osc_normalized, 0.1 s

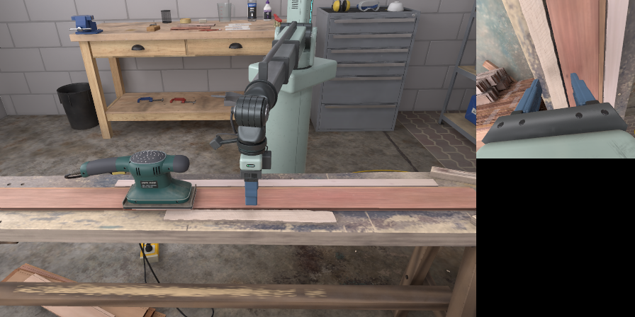R 527 -762 72, 0 0 -100, -66 75 0, 58. Camera 1009 -1249 561, -64 59 -50, 69 73 -2

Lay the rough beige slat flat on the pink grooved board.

[-0.011, -0.065, -0.024, 0.011, -0.002, 0.023, -0.23]
